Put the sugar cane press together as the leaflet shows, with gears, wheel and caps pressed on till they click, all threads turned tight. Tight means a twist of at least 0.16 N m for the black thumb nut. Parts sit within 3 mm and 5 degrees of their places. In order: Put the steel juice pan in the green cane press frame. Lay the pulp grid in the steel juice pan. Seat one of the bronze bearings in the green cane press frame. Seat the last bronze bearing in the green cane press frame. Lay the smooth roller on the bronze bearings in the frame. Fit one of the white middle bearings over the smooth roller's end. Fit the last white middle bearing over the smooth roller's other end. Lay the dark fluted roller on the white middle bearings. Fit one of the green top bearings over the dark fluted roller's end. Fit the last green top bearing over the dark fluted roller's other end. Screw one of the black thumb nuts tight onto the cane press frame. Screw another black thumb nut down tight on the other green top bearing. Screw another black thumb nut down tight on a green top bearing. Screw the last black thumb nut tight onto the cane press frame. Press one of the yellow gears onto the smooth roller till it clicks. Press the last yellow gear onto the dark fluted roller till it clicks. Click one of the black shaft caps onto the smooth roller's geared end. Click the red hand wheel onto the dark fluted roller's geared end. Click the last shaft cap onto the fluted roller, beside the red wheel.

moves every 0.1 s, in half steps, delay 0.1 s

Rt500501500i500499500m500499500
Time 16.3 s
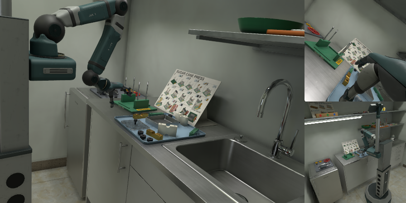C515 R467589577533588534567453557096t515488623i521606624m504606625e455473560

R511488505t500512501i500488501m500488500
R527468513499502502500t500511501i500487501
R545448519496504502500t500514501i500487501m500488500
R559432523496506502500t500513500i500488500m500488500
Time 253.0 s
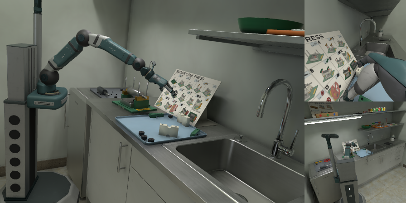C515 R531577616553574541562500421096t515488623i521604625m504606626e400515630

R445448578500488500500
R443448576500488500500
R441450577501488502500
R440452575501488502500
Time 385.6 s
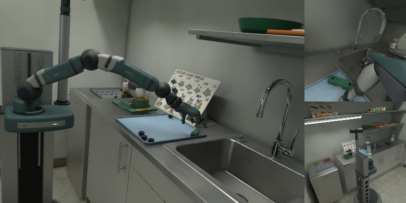C515 R563599541537586536582487444072t515488623i516606624m506544574e433536541

hold
R500500498
hold
hold
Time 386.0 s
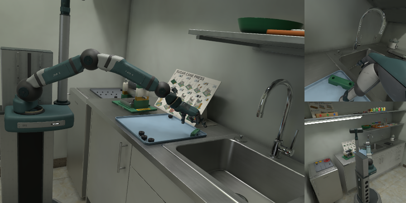C515 R563599541537586536582487444072t515488623i516606624m506544574e433536541

R500500500
hold
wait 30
R500500502t500510502i500494502
R500502506t500518502i500488502
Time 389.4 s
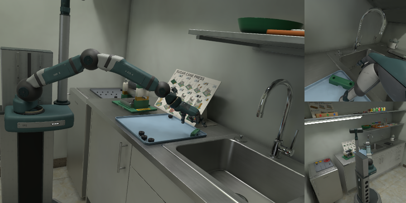C515 R563599542537586536582487444072t515488623i516606624m506544574e433536542

hold
Rt500512500i500489500
R498500500500500500500t500511500i500490500
Rt500513500i500490500
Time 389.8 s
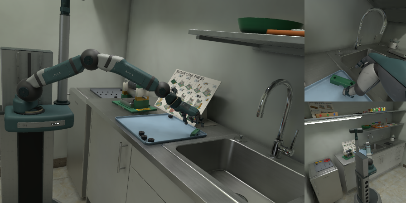C515 R563599543537585536582487445046t515507625i516591626m506544574e433536542

R500498500t500507500i500489500
Rt500503500i500490500
Rt500502500i500495500
Ri500495500
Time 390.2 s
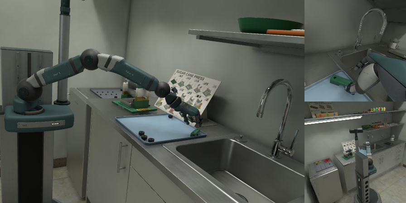C515 R563599543537586536582487445030t515515625i516578626m506544574e433536542

Rt500503500
Rt500501499i500497499
R500504502t500508498i500490498m500500498
R507520509500498500500t500502500i500499500m500499500
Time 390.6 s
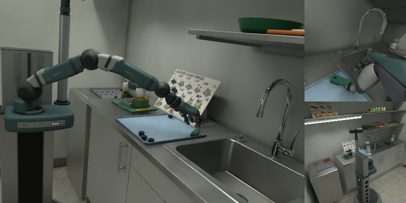C515 R563599543537585536582487445026t515518624i516574625m506544574e433536542

R515538517m500500501
R518544521500496500500m500500501
R518540519
R513534517i499501500
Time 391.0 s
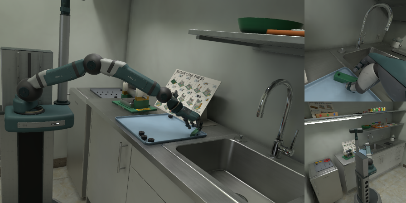C515 R566607546536586537583488446023t515520624i516573626m506543574e436541543

R511530513500498498500
R507518508
R502506502500500500500
hold
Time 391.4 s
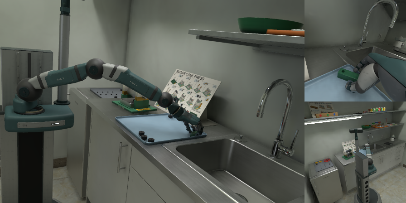C515 R568612548537585537584487447024t515520624i515574626m506543574e438546544

hold
hold
Rt500512500i501487500
hold
Rt500512500i501486500
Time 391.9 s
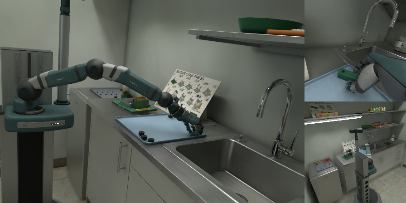C515 R568612548536585537584487447021t515522625i515572626m506543574e439547544

Rt500505500
Rt500503499i500494498
Rt501510496i502488495m500500497
Rt502517494i503482493
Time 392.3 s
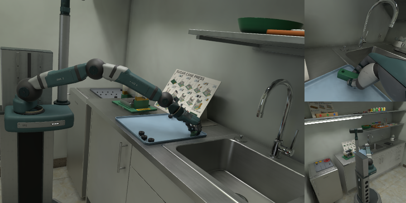C515 R568612548536585537584487447009t515529625i515563627m506543574e439547544

Rt502519493i503482493m500500497
Rt501519494m500500497
Rm500500497
R494498504m500500497
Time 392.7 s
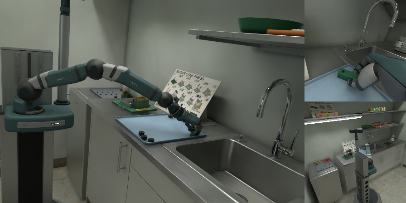C515 R568612548536586537584487447007t516530624i516561625m506544571e439547544

R483496509500498500500m500500497
R471494516
R462496521500498500500t502518494m500500497
R458496521500496500500
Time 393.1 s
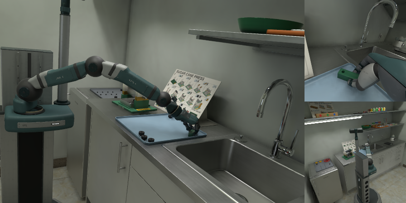C515 R565612550536586537584487448007t515530624i516561625m506544567e437543545

R456496524m500500497
R456496524500496500500
R456498524
R463500519500496500500m500501498
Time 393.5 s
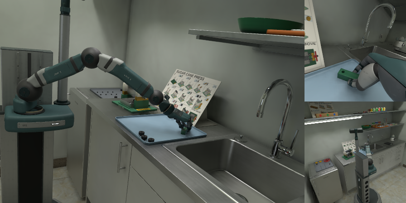C515 R555612555535585538586487450008t515530624i516561625m507544564e431534546

R473500514
R483502509
R490500505
hold
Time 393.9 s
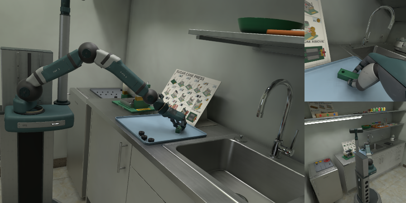C515 R549612558535585539586487451008t515530624i516561625m507545562e428529547

hold
hold
hold
Rt501509498i501491498
Rt501500500i500499500
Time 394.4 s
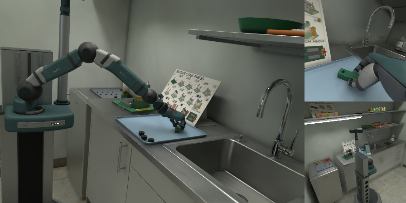C515 R549612558535585539586487451008t515530624i516561625m507545562e428529547

Rt500498500i500502500
Rt500496500i500503500
Rt500490500i500511500m500500502
Rt500490500i500512499m500499507
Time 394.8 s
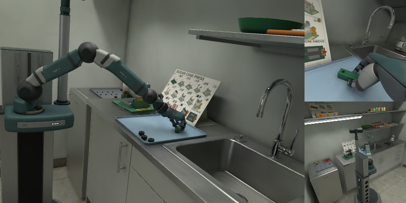C515 R549612558535585539586487451012t515528624i515564626m507545562e428529547

R500500500t500494500i500508499m500499506
Ri500502500m500500506
Rm500500506
hold
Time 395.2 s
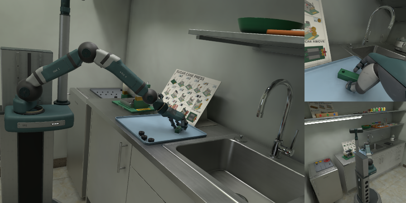C515 R549612558535585539586487451025t515520624i515575625m507544569e428529547

hold
Rt501500500
R494486500498498500500m500500501
R486460501496496502500
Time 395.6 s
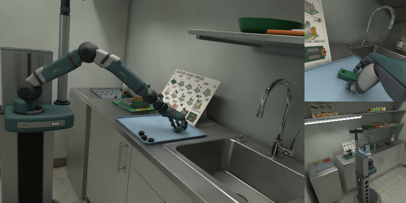C515 R549612558535585539586487451024t515520624i515574626m507544573e428529547

R475450512490490503500
R464464531482480505500
R459482545476474506500
R460490549476472506500
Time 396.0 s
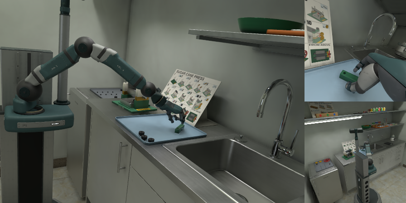C515 R544604561530589535590485459024t516519624i515574626m507544574e423523549

R458490547476472506500
R458490547476472506500
R456492548476472506500
R457492545478472506500
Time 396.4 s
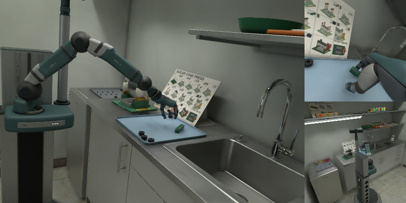C515 R535602571520595523597484482024t516519624i515574626m507544574e417518552

R455492546478470506500
R455490544478470504500
R453492542478470504500
R453492540478470504500
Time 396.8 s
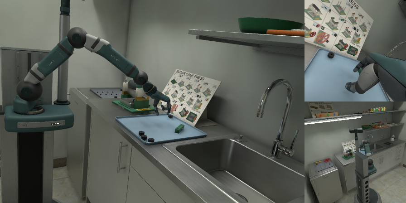C515 R525601579514598511599485506024t516519624i515574626m507544574e412514555

R455492540478470504500
R453494538478470504500
R453492538480470504500
R453492536480470504500
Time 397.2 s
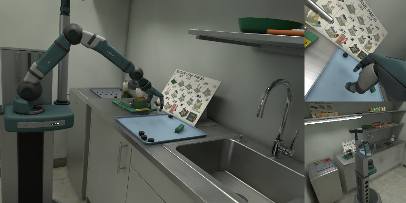C515 R515599587511599497595490530024t516519624i515574626m507544574e406510557

R458494531482472501500
R462494525484476501500
R470496520488480503500
R477496516490486503500
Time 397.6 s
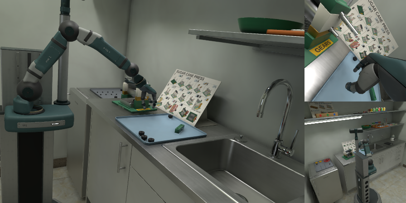C515 R506598592512598486587497550024t516519624i515574626m507544574e401507558

R485498511494490500500
hold
hold
hold
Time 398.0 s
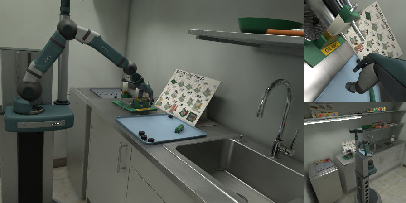C515 R503597594512598482582500557024t516519624i515574626m507544574e399507559

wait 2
Rt500499500i500502500m500500501
Rt499493501i501510501m499501511
Rt499481501i503521501m498509532
Rt500473499i505526499m498538546
Rt500475497i505522497m498559538
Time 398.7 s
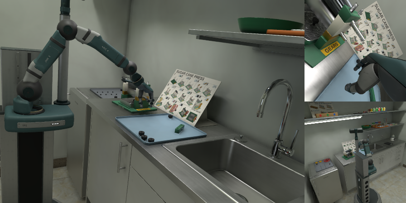C515 R503597594512598482583500556037t515512625i516584627m506544587e399507559

Rm500545520
Rt500493499m500527503
Rm500512500
Rm500508499
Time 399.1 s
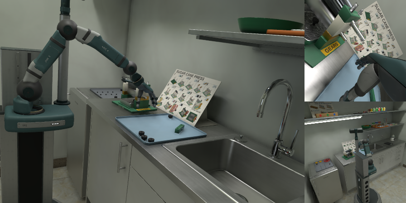C515 R503597594512598482583500556096t515488623i521606624m504598626e399507559

hold
hold
hold
B502500500
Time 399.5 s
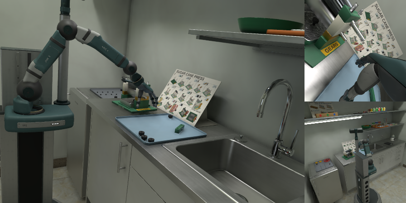C515 R503597594512598482583500556096t515488623i521606624m504606625e399507559

B507500502
B515500504
B523500506
B531500508
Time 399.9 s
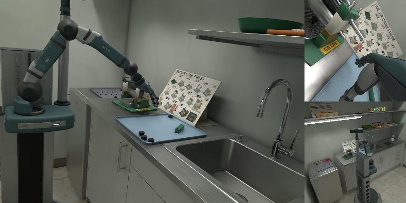C515 R504597592512598482582500557096t515488623i521606624m504606625e401507557

B538500510
B544500512
B550501514
B556501517
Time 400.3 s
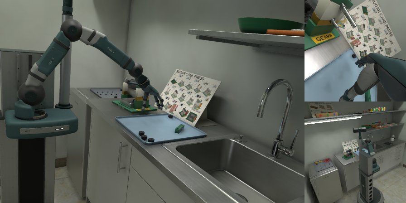C515 R512597582513598483580500560096t515488623i521606624m504606625e409507545

B561501517
B565501518
B568501520
B571501522
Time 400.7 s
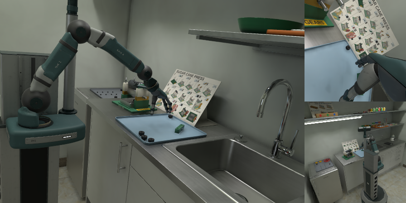C515 R524597568514598484577500564096t515488623i521606624m504606625e422507526

R500500500 B573501522
B573502522
B571502522
B571501521
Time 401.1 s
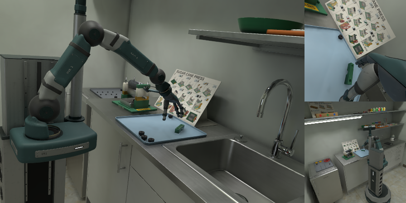C515 R538597553515598485572500569096t515488623i521606624m504606625e440507504

B569501519
B565501520
B562501519
R500500500 B557501517
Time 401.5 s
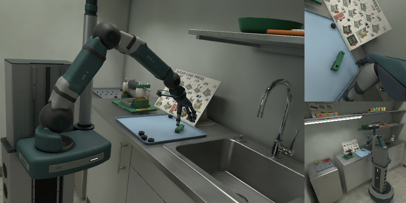C515 R553597539516598486568500573096t515488623i521606624m504606625e458507484

B551501516
B545501513
B539501511
B532501509
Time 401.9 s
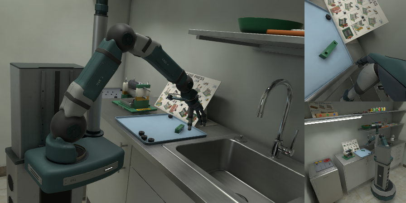C515 R564598530516598486564500576096t515488623i521606624m504606625e473507469

B524500506
B516500503
B508500502
hold
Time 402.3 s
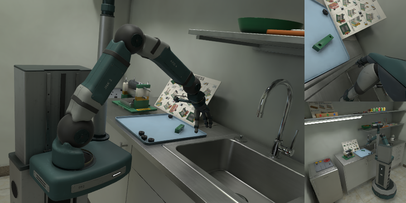C515 R570598525517598487563500577096t515488623i521606624m504606625e480507462

hold
hold
hold
B500500500
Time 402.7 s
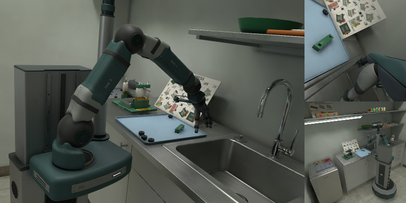C515 R570598525517598487563500578096t515488623i521606624m504606625e481507462

hold
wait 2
E505499
E525498
E557496
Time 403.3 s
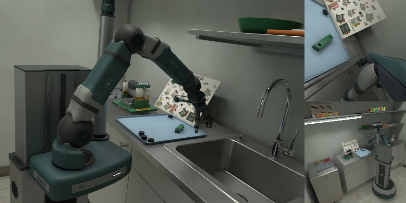C515 R570597525517598487563500577096t515488623i521606624m504606625e481507462

E591494
E616493
E627492
E620493
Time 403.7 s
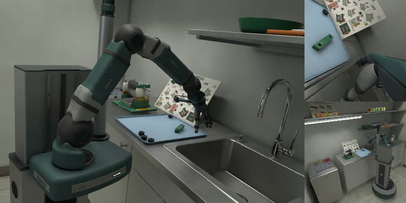C515 R570598525517598487563500577096t515488623i521606624m504606625e481507462

E597494
E562496
hold
hold
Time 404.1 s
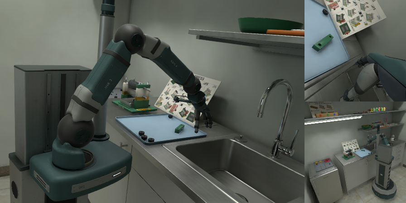C515 R570597525517598487563500577096t515488623i521606624m504606625e481507462

hold
hold
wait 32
R486500527500494500500
R471500556500488500500
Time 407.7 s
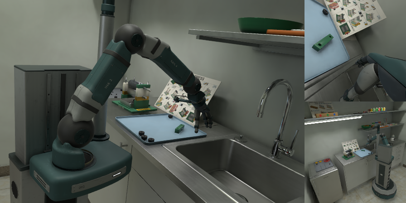C515 R570598525517598487563500577096t515488623i521606624m504606625e481507462

R454500578500484500500
R446500587500482500500
R441498591500480500500
R437500588500480500500
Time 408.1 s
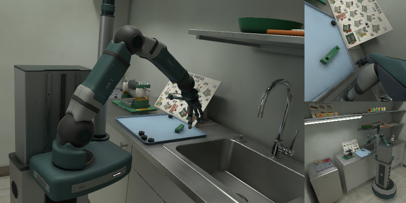C515 R562597540518598488554500584096t515488623i521606624m504606625e480508467

R441500576501484502500
R447500563501486502500
R458498547500490500500
R469500533502492499500
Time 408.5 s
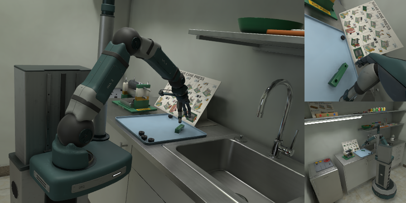C515 R550597556519598490543501590096t515488623i521606624m504606625e478509472

R481500519
hold
hold
hold
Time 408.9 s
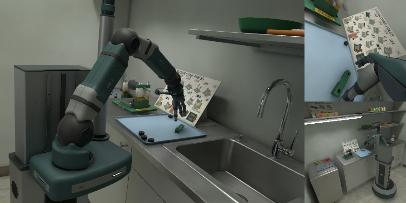C515 R546597560520598492540500592096t515488623i521606624m504606625e477510474

hold
hold
R500500500
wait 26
R503524498
R507546496498502501500
R509554495
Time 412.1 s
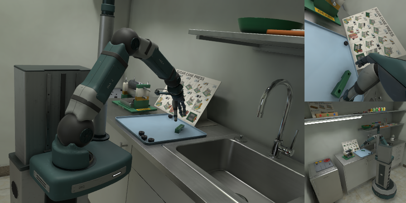C515 R546599560520598492540500592096t515488623i521606624m504606625e477510475

R509548495500502500500
R509540495
R507534496
R503520498
